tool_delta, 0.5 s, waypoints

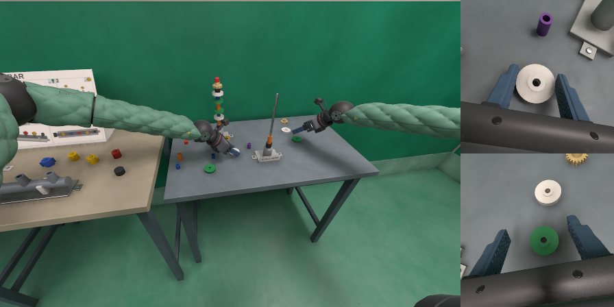R 348 472 758, -43 71 56, 79 0 61, 76. L 19 527 657, 64 71 31, 44 0 -90, 49. Camera 546, 0 64 77, 100 0 0

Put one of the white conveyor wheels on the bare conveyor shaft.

R500500500 L550507465500500500487
